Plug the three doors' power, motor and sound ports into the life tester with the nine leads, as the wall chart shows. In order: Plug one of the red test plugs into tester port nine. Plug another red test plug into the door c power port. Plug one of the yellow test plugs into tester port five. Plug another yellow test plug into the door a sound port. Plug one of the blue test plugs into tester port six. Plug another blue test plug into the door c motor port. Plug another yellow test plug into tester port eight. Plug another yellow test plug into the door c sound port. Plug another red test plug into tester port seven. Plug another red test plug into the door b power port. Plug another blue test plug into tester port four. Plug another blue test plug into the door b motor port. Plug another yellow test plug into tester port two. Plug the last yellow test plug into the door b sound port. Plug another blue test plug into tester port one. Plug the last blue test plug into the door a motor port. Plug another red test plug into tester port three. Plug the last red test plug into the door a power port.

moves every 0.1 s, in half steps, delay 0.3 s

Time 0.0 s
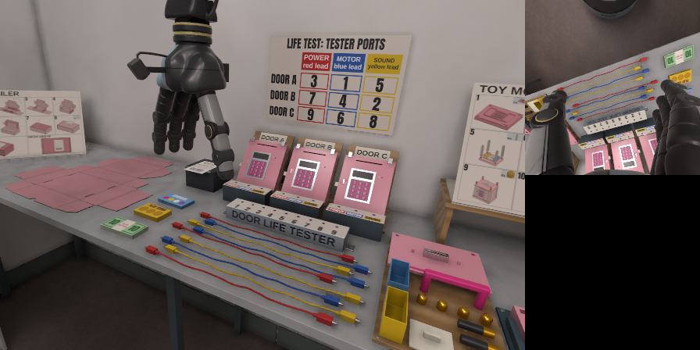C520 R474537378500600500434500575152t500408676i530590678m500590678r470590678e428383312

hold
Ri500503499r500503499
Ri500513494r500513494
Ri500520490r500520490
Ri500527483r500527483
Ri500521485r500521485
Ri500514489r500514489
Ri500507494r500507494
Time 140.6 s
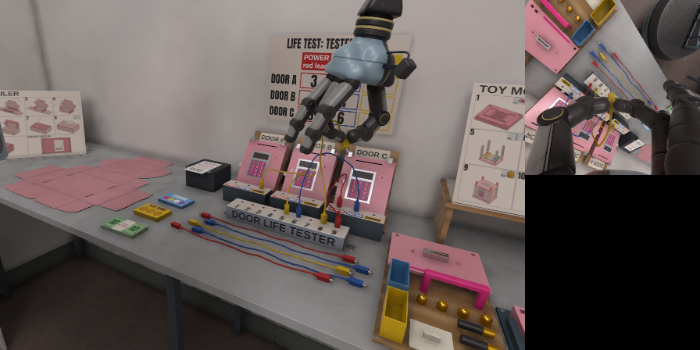C520 R546528391488599508407492463004t500484658i530593677m500511660r470596676e445420378

R574496572534492512500e605536473
R574512572534490512500
R571528567534490515500
R566548558534490515500
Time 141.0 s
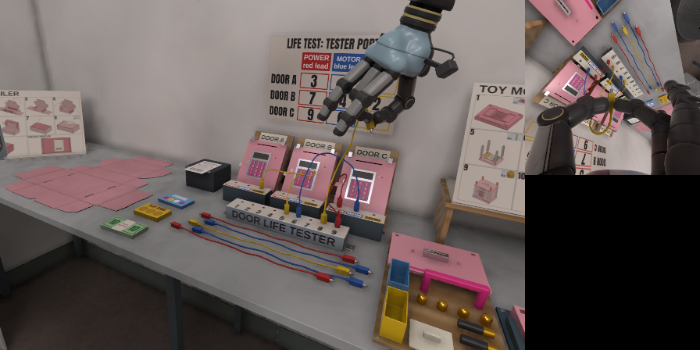C520 R561523406478593529411493455004t500484658i530595676m500511660r470594676e467423371

R558568546534492515500
R544586535532492516500
R531598521530492517500
R521608511525494513500
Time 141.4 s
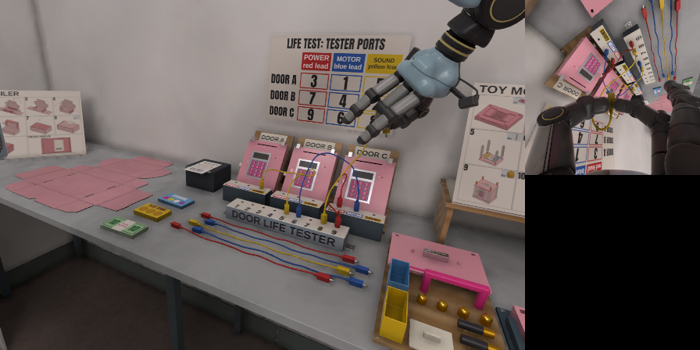C520 R575532419466582546415495447004t500484658i530594676m500511660r470594676e491439363

R512610506520496510500
R502608503515498506500
R501606502
R500598500
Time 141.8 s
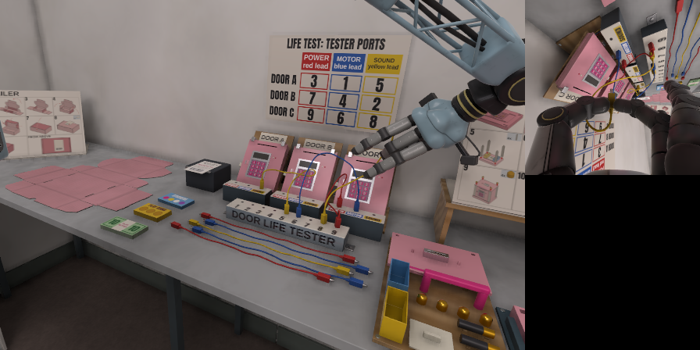C520 R580552422455569557419496441004t500484658i530594676m500511660r470594676e507461356

R498584501
R497562500
R499540498500500500500t500515491m500477484
R500518500t500513492i500499500m500479486
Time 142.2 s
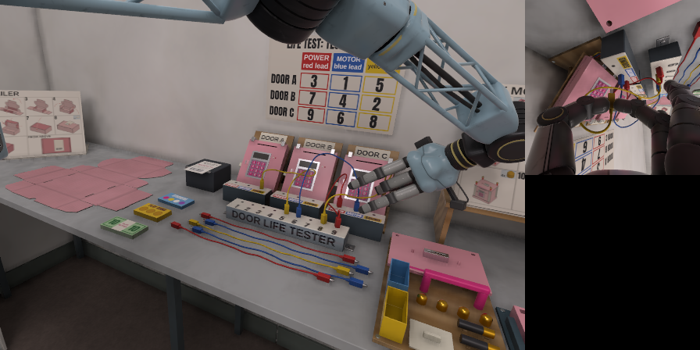C520 R580573422454566559420497441004t500484658i530594676m500511660r470594676e511476353

R500508500t500510494i500497501m500484490r500497501
Rt500508496m500487493r500498501
R499500498i500499500r500499501
Ri500501500r500501500
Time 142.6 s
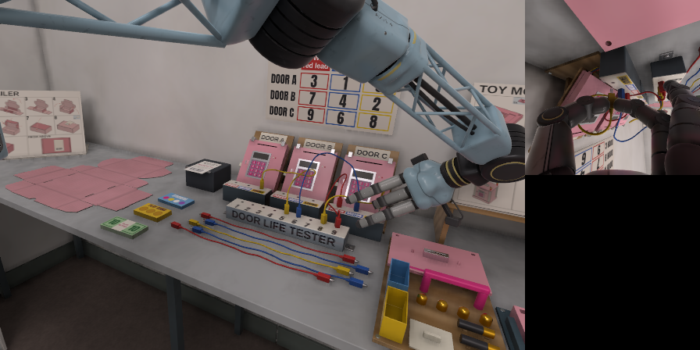C520 R580578422454566559420497441004t500484658i530593677m500511660r470593676e512481352

hold
R498500501501500502500
R495508504506500505500t500509495i500501499m500486491r500501499
R491514504513502508500m500485491
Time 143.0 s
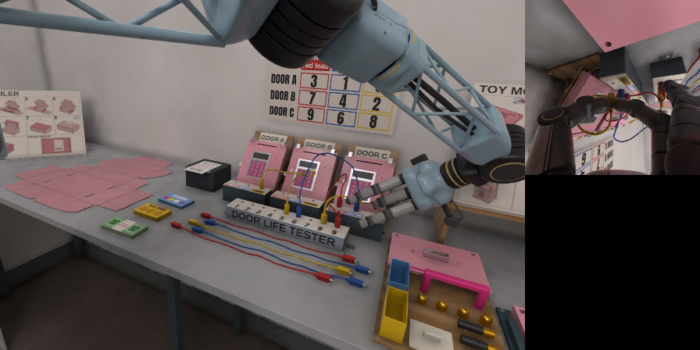C520 R580578422454566559420497441004t500484658i530593677m500511660r470593677e512481352

R491520504512502506500t500510494m500484490
R494518505508500504500r500501500
R497516502505500504500m500483490
R500512500m500483489
